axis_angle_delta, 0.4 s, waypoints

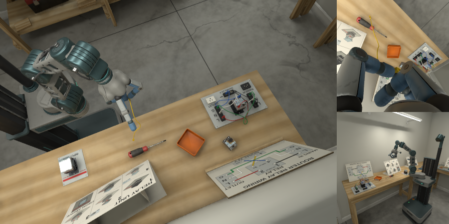R 464 -323 1243, 25 -14 -96, 96 -7 26, 1, tips 0 -9 133, -24 0 99, 0 12 132, -131 0 131. Base. Camera 519 -735 1996, 7 38 -92, 93 -36 -7

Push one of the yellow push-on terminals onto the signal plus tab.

gripper: 0.0; thumb: 0.0 0.2 -0.1; index: 0.0 0.0 0.0; middle: 0.0 -0.3 -0.3; ring: 0.0 0.0 0.0
base: 0.0 0.0 0.0
